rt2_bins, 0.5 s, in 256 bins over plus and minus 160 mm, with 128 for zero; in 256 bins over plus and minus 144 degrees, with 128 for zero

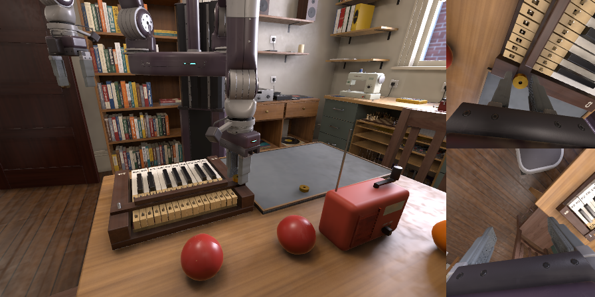R 347 -220 296, 0 0 -100, 0 100 0, 94. L 396 301 82, -1 0 -100, -60 -80 0, 32. Base. Camera 861 391 341, -90 -25 -36, -27 96 1

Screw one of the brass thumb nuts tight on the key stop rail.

0 128 128 128 128 128 128 0 128 128 128 128 128 128 202 128 128 128
